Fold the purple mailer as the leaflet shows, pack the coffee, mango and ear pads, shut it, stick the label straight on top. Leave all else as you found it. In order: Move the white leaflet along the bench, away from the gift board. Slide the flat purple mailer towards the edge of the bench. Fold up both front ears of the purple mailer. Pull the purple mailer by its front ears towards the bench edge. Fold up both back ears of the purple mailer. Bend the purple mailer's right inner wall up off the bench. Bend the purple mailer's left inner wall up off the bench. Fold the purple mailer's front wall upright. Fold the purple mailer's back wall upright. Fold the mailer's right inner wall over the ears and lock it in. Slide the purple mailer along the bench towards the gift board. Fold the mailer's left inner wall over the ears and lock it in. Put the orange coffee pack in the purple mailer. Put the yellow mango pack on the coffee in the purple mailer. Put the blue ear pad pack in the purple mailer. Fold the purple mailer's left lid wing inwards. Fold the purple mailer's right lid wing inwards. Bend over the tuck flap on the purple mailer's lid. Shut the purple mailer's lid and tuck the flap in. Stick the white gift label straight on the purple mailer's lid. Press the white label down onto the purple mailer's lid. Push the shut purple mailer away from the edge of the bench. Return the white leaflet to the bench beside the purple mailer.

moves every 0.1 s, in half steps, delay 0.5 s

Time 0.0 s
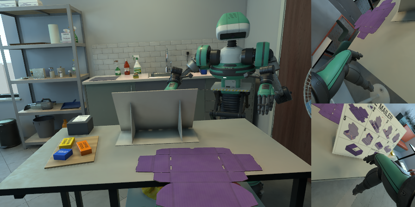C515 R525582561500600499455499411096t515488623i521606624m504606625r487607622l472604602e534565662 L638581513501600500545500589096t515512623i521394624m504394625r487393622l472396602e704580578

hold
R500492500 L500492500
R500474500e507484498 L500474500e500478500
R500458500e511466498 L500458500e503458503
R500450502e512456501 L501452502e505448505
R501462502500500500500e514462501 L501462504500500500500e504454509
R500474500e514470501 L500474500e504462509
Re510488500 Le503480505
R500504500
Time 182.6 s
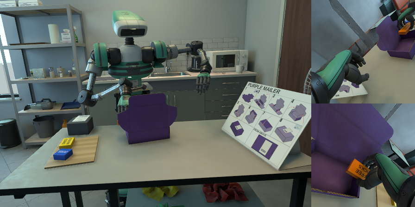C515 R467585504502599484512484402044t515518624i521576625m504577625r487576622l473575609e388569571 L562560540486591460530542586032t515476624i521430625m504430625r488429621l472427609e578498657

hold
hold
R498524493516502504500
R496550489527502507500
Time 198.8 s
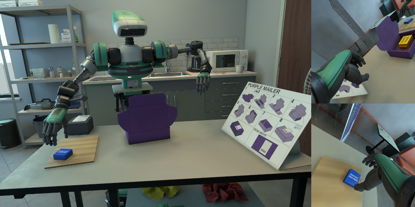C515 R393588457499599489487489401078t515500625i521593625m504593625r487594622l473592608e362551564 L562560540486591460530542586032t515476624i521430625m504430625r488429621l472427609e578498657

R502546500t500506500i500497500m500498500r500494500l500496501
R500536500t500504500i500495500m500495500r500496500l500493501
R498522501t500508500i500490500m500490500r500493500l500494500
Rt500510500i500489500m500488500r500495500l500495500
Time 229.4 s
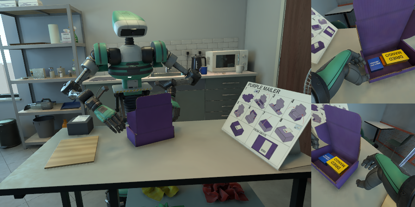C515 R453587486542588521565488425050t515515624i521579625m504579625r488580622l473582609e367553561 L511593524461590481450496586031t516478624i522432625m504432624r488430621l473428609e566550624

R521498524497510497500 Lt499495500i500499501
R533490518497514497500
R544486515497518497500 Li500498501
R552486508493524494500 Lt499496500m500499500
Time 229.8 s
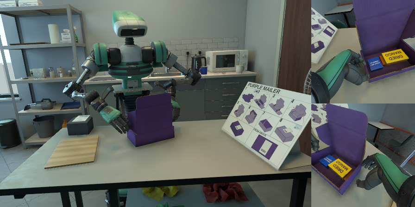C515 R460589488543588520563487424050t515515624i521579625m504579625r488580622l473582609e370554561 L511593524461590482450496587028t516477623i521435624m504432624r488430621l473428609e566550624

R553492500491530494500 Lt499497500i500496500
R552496490489532493500i501502500
R546500478489532493500i501503500 Lt499498501i500496501m500499500
R542506471491530494500 Lt498496500i499498501m500501500
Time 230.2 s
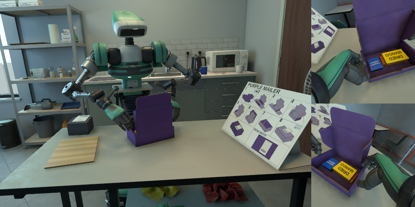C515 R465587494546588514556483419049t515515624i521578625m504579625r488580622l473582609e367556564 L511593524461590482450496586029t516477624i521435625m504432625r488430621l473428609e566550624

R536510470493526496500i501504500 Lt498494500i499499501
R524512475494516499500
R510510484 Lt498495500
R489506495503492503500 Lt497497500i500498501m500499500
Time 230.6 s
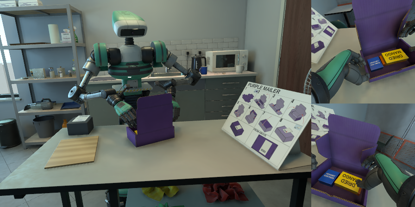C515 R476585494552586497536475410049t515515624i521577625m504579625r488580622l473582609e374562568 L511593524461590482450496586029t517476623i521434624m504431625r488430621l473428609e566550624

R470504505509480506500m500502501 Lt497498500i500497501
R458500513511470507500i499501501 Lt497499500
R453500516513466505500 Lm500499500
R451500515513466505500i499500500 Lt497499500
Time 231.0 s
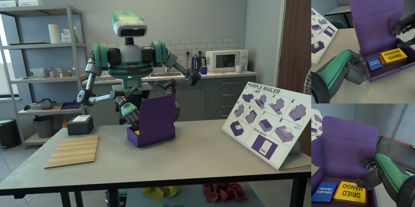C515 R482585489553583485521469407050t515515624i522580625m504578625r488580622l473582609e385569571 L511593524461590481450497586028t518475624i521434624m504432625r488430621l473428609e566551624

R447500514513468507500 Lt497500500i500496501
R435506505513474507500i500499499
R427510497513480507500i500499500 Lt497499500
R450508494 Lt497496500i499497501m500501500
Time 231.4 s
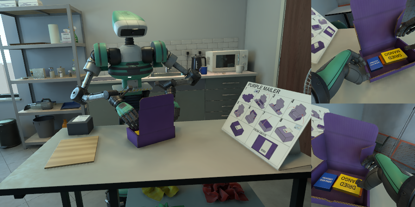C515 R475586492551586497537475411051t515515624i521581626m504580626r488580622l473582609e377564568 L511593524461590481450497586028t518476624i521435624m504431625r488430621l473428609e566551625

R483504494503496503500 Lt497494500i499498501
hold
hold
Lt497497500i500498501
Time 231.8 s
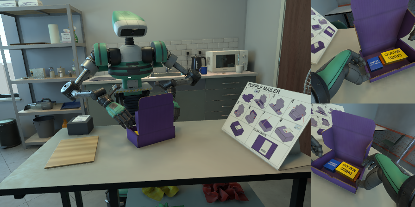C515 R462586495546588514556484418051t515515624i521580625m504580626r488580622l473582609e365555565 L511593524461590481450497586029t518476624i522435624m504430625r488430621l473428609e566551625

R501502496 Lt497498500i500497501
R501498496498500500500t500503501i500497500m500496500r500497500l500496500 Lt497499500m500499500
R500476500488504499500t500504500i500498500m500498499r500496500
R501454506476510496500t501513498i500493499m500496499r500494500l500495500 Lt497500500i500496501
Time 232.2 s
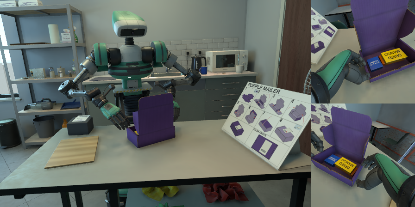C515 R458587495544588518559487420050t515515624i521580626m504580626r488580622l473582609e362552565 L511593524461590481450497586028t518475624i521434624m504431625r488430621l473428609e566551625

R502442509470512495500t500503500i500496500m500495500r500496500l500496500
R502440509472510495500t500503500i500495500r500495500l500494500
R512440501476510498500t499501501i500496500m500495500r500496500l500496500 Lt497498500i499497501
R526442494479510503500t500502500i500498500m500499500 Lt497497500m500501500
R550446481487510511500t501513498i500493499m500496499 Lt497496500
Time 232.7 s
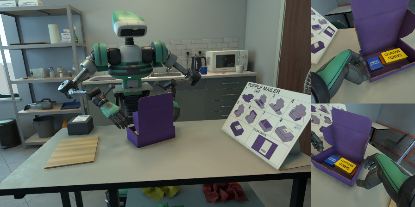C515 R458584495544589514558484420046t515517625i521578626m504577626r488577622l473579609e361551565 L511593524461590481450497586028t518476624i521435624m504430625r488430621l473428609e566551625

R567446469495508519500t500502500i500499500m500499500
R578446465501508523500t500509498i500495499m500496499 L500532500504498499500
R578446465500508525500t499494501i500502500m500500501 Lt497498500
R576448467499508522500 Li500497501m500499500
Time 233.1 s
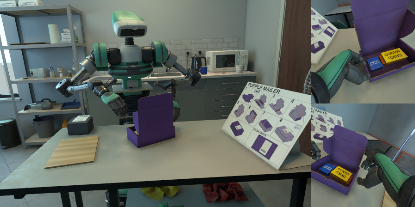C515 R459571497547588491550465421034t515523624i521572625m504572625r488571622l473572609e356551570 L511593524461590481450497586029t518476624i521435624m504430625r488430621l473428609e566551625

R576448467499510522500 Lt497499500
R576446467499510522500i500501501 Li500496501
R571450468499508522500
R544470480
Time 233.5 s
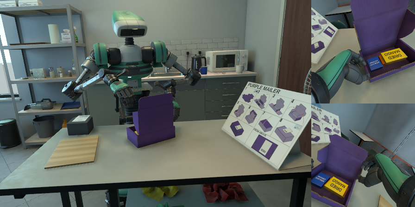C515 R471558492535592483549466420024t516530623i521568625m504569625r488570622l473572609e372553558 L511593524461590481450497586028t518476624i521434624m504431625r488430621l473428609e566551624

R515492489 L498532501t497497500i500497501m500501500
R499502494500500500500 L498532501t497496500
Lt497495500i499498501
hold
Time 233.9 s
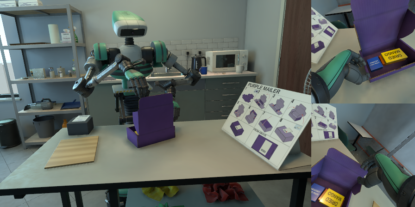C515 R487546486518596480548474416030t515524624i521570625m504569626r488570622l473572609e395545544 L511593524461590481449496586029t518476624i521435624m504430625r488430621l473428609e566551624

Lt497497500i499498501
Lt497498500i500497501
Lt497499500m500499500
R502506492
